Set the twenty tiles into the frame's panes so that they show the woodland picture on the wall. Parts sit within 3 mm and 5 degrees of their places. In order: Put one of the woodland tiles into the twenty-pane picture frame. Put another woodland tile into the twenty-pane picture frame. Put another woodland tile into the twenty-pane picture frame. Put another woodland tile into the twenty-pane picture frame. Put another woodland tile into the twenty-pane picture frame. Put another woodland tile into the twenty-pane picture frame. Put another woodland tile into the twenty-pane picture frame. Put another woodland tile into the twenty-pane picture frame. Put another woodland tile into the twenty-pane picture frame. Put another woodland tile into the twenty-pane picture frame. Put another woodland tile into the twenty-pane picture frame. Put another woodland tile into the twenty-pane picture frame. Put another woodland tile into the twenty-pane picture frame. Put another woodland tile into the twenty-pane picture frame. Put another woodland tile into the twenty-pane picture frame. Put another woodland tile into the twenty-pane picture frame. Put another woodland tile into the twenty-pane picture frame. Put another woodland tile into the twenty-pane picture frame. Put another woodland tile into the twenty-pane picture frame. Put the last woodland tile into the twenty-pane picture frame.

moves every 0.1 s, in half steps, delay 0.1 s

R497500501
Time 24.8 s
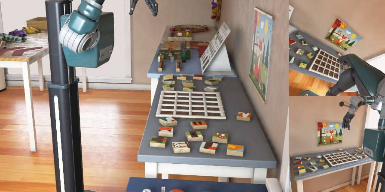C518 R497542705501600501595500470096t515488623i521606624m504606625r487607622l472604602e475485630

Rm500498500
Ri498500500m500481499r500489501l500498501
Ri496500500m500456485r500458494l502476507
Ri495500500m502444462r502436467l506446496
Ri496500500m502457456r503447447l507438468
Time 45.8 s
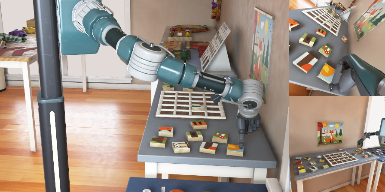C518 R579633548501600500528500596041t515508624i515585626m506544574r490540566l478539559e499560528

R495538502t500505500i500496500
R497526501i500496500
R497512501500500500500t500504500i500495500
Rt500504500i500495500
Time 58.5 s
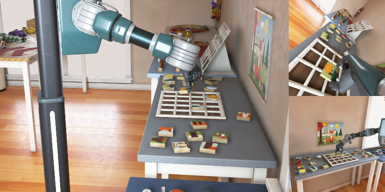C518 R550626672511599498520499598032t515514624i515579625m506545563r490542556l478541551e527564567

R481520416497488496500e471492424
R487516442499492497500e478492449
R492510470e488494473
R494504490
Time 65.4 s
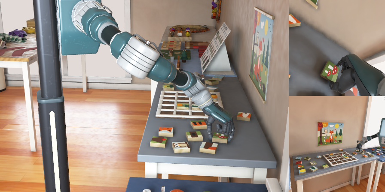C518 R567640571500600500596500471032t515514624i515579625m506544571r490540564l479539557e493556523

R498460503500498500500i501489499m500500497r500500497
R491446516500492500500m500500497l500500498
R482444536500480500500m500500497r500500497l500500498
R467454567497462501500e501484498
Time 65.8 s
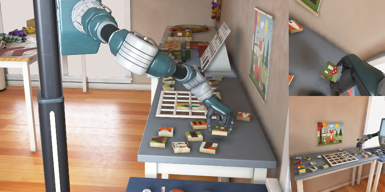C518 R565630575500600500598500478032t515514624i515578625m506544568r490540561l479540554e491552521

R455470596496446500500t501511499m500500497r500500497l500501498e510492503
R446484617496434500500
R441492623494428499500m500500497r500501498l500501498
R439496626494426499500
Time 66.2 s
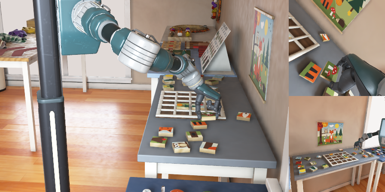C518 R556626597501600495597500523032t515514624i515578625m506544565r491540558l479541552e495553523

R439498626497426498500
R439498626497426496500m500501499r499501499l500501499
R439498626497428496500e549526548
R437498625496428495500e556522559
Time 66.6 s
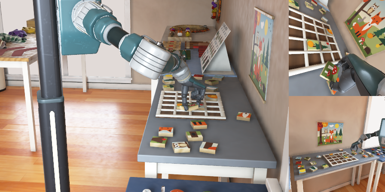C518 R544626624506600494571500570032t515514624i515578625m506545563r490541557l478542551e504560532

R440500624497428494500r500502499e559520567
R442508616498430495500
R446516605499436497500
R457518581499450497500
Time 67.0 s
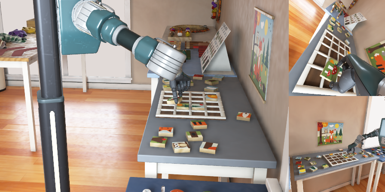C518 R533628649512599496528500596032t515514624i515578625m506545563r490543556l478542551e517565548

R471514557502466497500
R483508530501482498500
R491502511
hold
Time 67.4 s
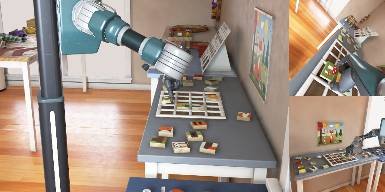C518 R529630657514599498511500599032t515514624i515578625m506545563r490543556l478542551e521566554

hold
hold
R501514503500502500500
R500528504500504500500
R498530503500504500500
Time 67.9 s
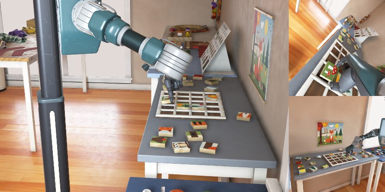C518 R529632658514599498513500599032t515514624i515578625m506545563r490543556l478542551e520568555

R496524503
R495514502
R492506502t501508499i500492499
R492500502t500503500i500497500
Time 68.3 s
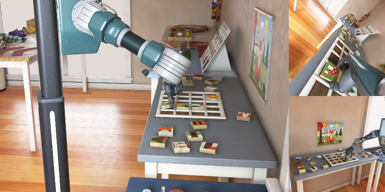C518 R529637658514599498514500599032t515514624i515578625m506545563r490543556l478542551e519571556

R492500502t500499500i500501500
Rt500499500i500501500
Rt500498500i500502500
Rt500498500i500502500
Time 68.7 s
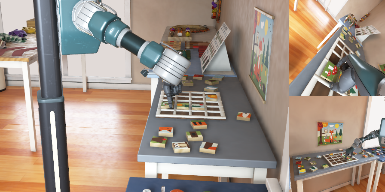C518 R528637658514599498514500599035t514512624i515580625m506545563r490543556l478542551e519571556

Rt501498500i501502500
Rm500499503r500499502l500499501
Ri500501500m500500506r500497503l501497503
Rm500500506r500498506l500499504
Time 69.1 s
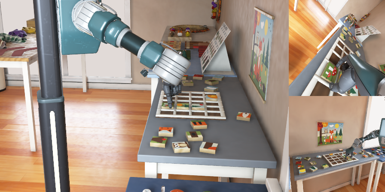C518 R528637658514599498514500599037t515511624i516582625m506544564r490542557l478541551e519571556

Rm500500506r500499504l500499503
R497496501m500499505r500500503l500500506
R497486501m500499505r500500502
R499472497500502500500r500500502
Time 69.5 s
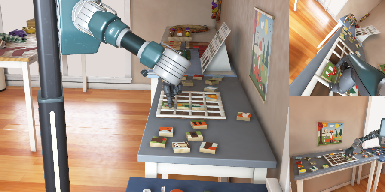C518 R528636658514599498514500599037t515510624i515582625m506543573r490540562l478539558e519570555

R503464486500508500500r500500502
R507464467500516500500t500498500i500503500r500500502
R515472437501530503500r500500502e473476441
R520482410500544504500r500500502e457474421
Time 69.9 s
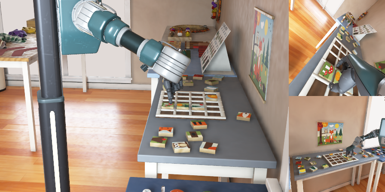C518 R529629653513599497522500597039t515510624i515584626m506543574r490540564l478540559e516566548

R526490391501554503500e441472412
R530496381503558504500
R531500380502558505500
R531500380500558504500
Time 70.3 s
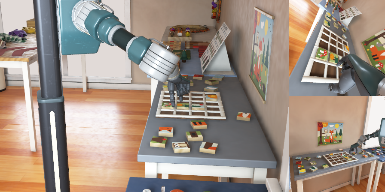C518 R535627629508600495559499581040t515509624i515585625m506543574r490540566l478540559e502560530

R531500380501558503500
R529500379503560502500
R530500377503560502500
R530500377503558502500
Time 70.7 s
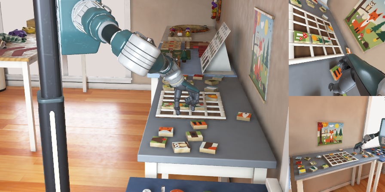C518 R541627602503600495587500549040t515509624i515585625m506543574r490540566l478540559e488550519

R532500378503558502500
R528500385503556502500
R519498417502542501500
R509498450500526500500
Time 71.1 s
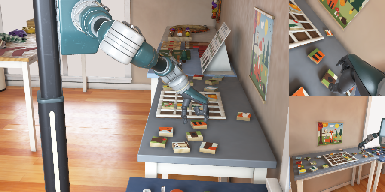C518 R547627577500600497600500510040t515509624i515585625m506543574r490540566l478540559e480541515

R506500473500514500500
R504500481500510500500
R502500485500508500500
R502500485498508499500
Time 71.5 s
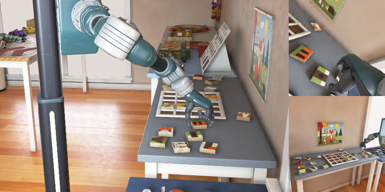C518 R548627570500600498600500498040t515509624i515585625m506543574r490540566l478540559e479540514

R503500479500510500500
R506502469500514500500
R512510445503526499500
R518518423503538499500
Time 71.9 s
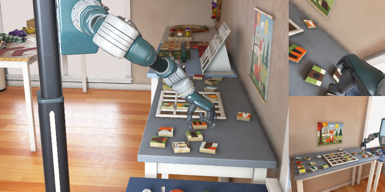C518 R549628565500600498599500489040t515509624i515585625m506543574r490540566l478540559e477539514

R517520425503536499500
R511516444500528500500
R505508471500516500500
R500502491
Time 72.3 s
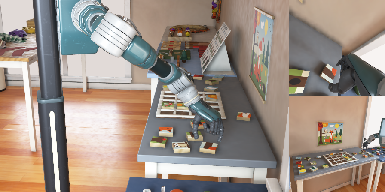C518 R552632550500600500594500466040t515509624i515585625m506543574r490540566l478540559e477538513

hold
hold
hold
R497518505
R499534506t500503500i500498500
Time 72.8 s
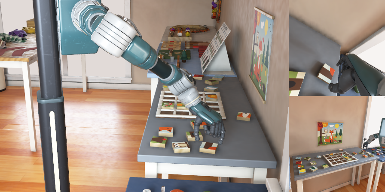C518 R553632550500600500594500465040t515509624i515585625m506543574r490540566l478540559e477539514

R497536505t500505500i500495500
R496526503t500505500
R497514501t500504500i500495500
Rt500504500i500495500
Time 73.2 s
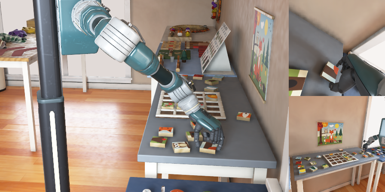C518 R553639551500600500594500465034t515513624i515581626m506543574r490540566l478540559e479542515

Rt500499500i500495500
Rt500502500i500497500
Rt500507499i500493499m500500498r500500498l501500498
Rt501511499i501492499m500500497r500500497
R497496501m500500497l501500497
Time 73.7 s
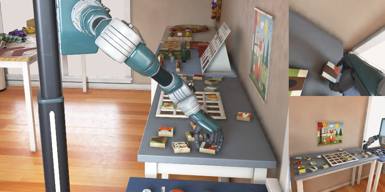C518 R553639550500600500594500465032t515513624i515578625m506543573r490540565l479540558e480542515

R497480501t500512499i501490499m500500497r500500497
R498460503m500500497r500500497l500500498
R499448513498498499500m500500497l500500498
R501446523498494499500i501489499m500500497r500500497l500500498
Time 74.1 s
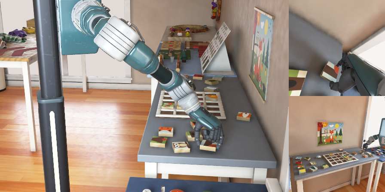C518 R553634551500600500594500465031t515514624i515578625m506543569r490540561l479540556e478539514

R500458530500490500500
R500472532500488500500t501511499m500500497r500501497l500501498
R501484531500490500500
R501492526500492500500m500500497l500501498
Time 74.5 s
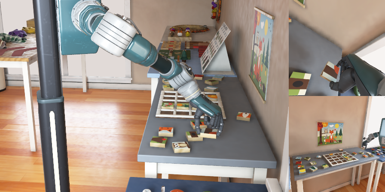C518 R553627557500600499596500472031t515514624i515578626m506543566r490541558l479540553e477538514

R501496528500492500500m500501498r499501498l500501498
R500498537500488500500
R503498573497476501500
R506498609497464501500m500501499r500502499
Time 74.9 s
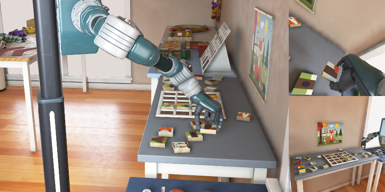C518 R554626564500600499598500480032t515514624i515578626m506544564r490542556l478541551e481542515

R508498628497458501500e559546530
R509498631497456498500
R509498631497456498500
R505500631498456499500
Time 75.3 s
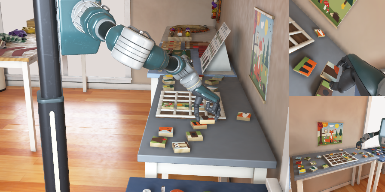C518 R557626590501600496599500511032t515514624i515578626m506545563r490543556l478542551e494553523

R506498632498456499500
R507498630497456498500
R507498630497456498500e565534573
R507498630499456497500e564524579
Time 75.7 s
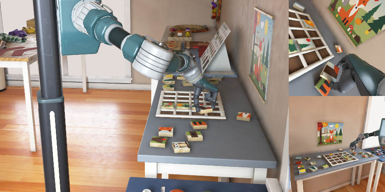C518 R560626618502600494591501542032t515514624i515578626m506545563r490543556l478542551e509562537

R506498632499456497500e560520582
R506498629497456496500e556518589
R506498629497456496500e553512594
R506498629499456497500e548506598
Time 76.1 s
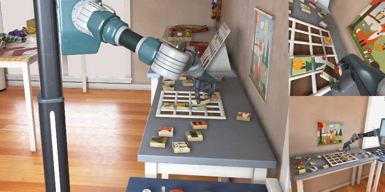C518 R563626645506600493572500569032t515514624i515578626m506545563r490543556l478542551e522566556

R507498630499458497500e542502601
R507498630500458496500e536498607
R506500629500456496500
R507502627500456496500
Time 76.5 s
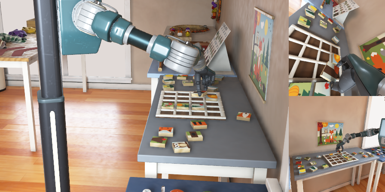C518 R566626673510599494546500589032t515514624i515578626m506545563r490543556l478542551e530565579

R506506620500460496500
R505514610500462496500
R503516584502470497500
R502514558501480498500
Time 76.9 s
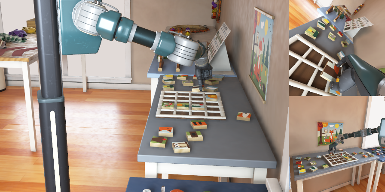C518 R568629698513599497519501598032t515514624i515578626m506545563r490543556l478542551e531566602

R500508530501490498500
R499502511501496498500
hold
R498500499
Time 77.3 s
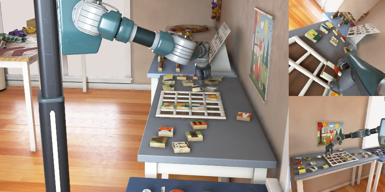C518 R569630704514599498512500599032t515514624i515578626m506545563r490543556l478542551e530567607

R497500501
hold
hold
hold
R497514501500502500500
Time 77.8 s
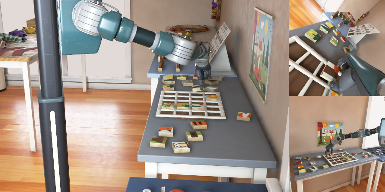C518 R569630704514599499512500599032t515514624i515578626m506545563r490543556l478542551e530567607

R499526502
R497530501498502499500
R496522503
R495512502
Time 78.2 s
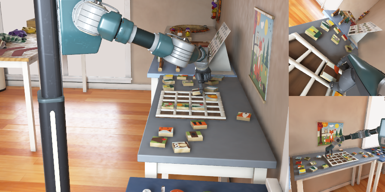C518 R569636704514599498513500599032t515514624i515578626m506545563r490543556l478542551e529570608

R492504502t501508499i500492499
R490500501t500503500i500497500
Rt500499500i500501500e502496501
R496500500t500499500
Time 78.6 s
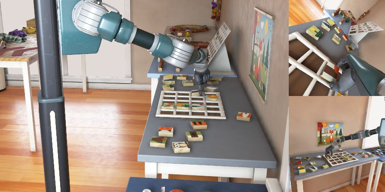C518 R568637704514599498513500599034t515513624i515579626m506545563r490543556l478542551e529570608

Rt500498500i500502500
Rt500498500i500502500
Rt500497500i500503500
Rt500498500m500499503r500499502l500499501
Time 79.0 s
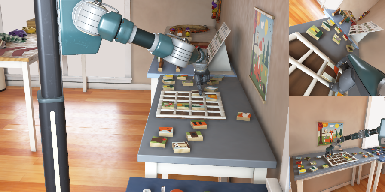C518 R568637704514599498513500599037t515511624i515582626m506545563r490543556l478542551e529570608

Rt500499500m500499507r500496504l501497503
Rm500498507r500499505l501498505
Rt500501500m500499507r500499503
R497496501m500500505r500500506
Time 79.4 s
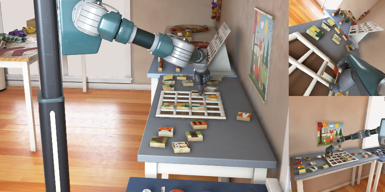C518 R568637704514599498513500599038t515510624i515583626m506543570r490541560l479539555e529570608

R497486501l500501503
R496472503r500499505
R486464513501498503500m500500501r500500502l500500502
R470462525501496503500t500497500i500502500l500500501
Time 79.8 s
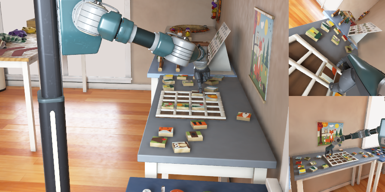C518 R567632705513599498513500599037t515511624i515583626m506544574r490540566l478540558e530568607

R450470545500492504500
R430480564501490507500l500500501
R415490578501488510500e484498566
R410498583500488512500
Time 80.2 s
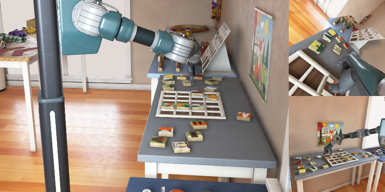C518 R551628720507600500505500600041t515508624i515585626m506544574r490540566l478540559e529567616

R413508582500488512500l501499501
R419520571500488509500
R437518556501490507500
R455514539500494504500
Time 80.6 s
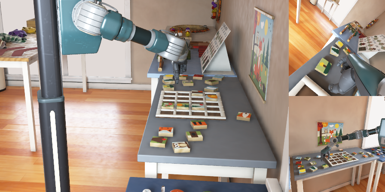C518 R538631733501600500497500600041t515508624i515585626m506544574r490540566l479539560e522569631

R476508519501496503500
R490504506
hold
hold
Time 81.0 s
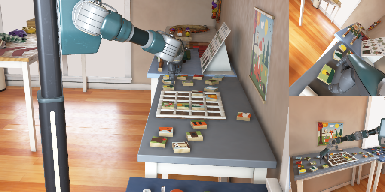C518 R535632736500600500496500600041t515508624i515585626m506544574r490540566l479539560e519570634

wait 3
R497500496
hold
R499498497
hold
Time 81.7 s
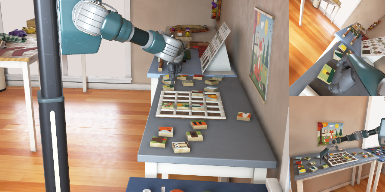C518 R535632736500600500496500600041t515508624i515585626m506544574r490540566l479539560e520570634

hold
R497520496
R497538496t500502500i500498500
R497540498t500505500i500496500
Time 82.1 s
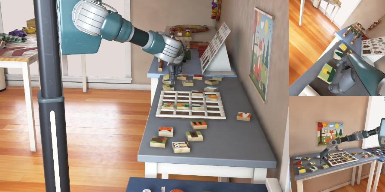C518 R535636735500600500496500600041t515508624i515585626m506544574r490540566l479539560e518572634

R497526501i500496500
R498514499t500504500i500495500
Rt500504500i500495500
Ri500495500
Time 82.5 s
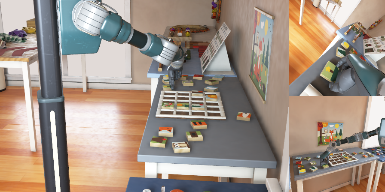C518 R535640736500600500496500600033t515513624i515579626m506544574r490540566l479539560e517574635

Rt501500500i500498500
Rt501504500i501495500m500500499r500500499l500500499
Rt501509499i501490499m500500497r500500497l500500497
R498496499t500510499l501500497
R498480499t500512499i501489498m500500497r500500497e509484500
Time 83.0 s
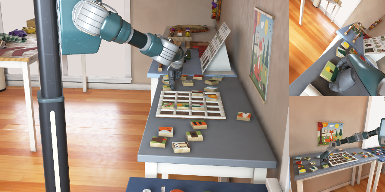C518 R535640736500600500496500600032t515513624i515578626m506544572r490540564l479539558e517574635

R497460496m500500497r500500497l501501497
R500446484m500500497
R502446464499502497500m500500497r500500497
R507456435m500500497r500500497l500500498
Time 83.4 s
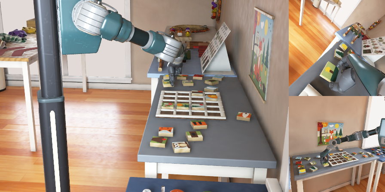C518 R535632734500600500496500600032t515513624i515577625m506544569r490540561l479540555e523569629

R510472409499504497500
R514484389500506496500m500500497r500501497l500500498e541490385
R512492381500506496500e532490381
R511496378499504497500
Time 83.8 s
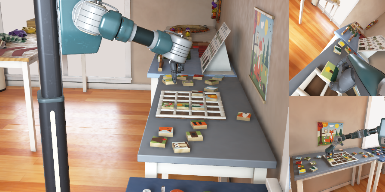C518 R538626710505600500500500600032t515513624i515577625m506544565r491541557l479540553e531567606

R513500379499504497500m500501498r499501499l500501499
R514502380498506495500
R512500381498506495500
R512500381497506496500r500502499l500501499e486484387
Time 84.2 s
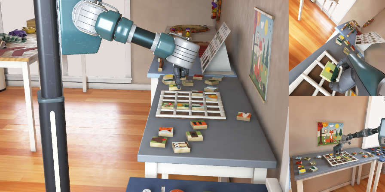C518 R540626687508600500504500600032t515513624i515577625m506545563r490541557l479541552e530566580

R513500382499506497500e478478387
R513502382500506496500e469478391
R511506382498504495500
R511512389498504495500
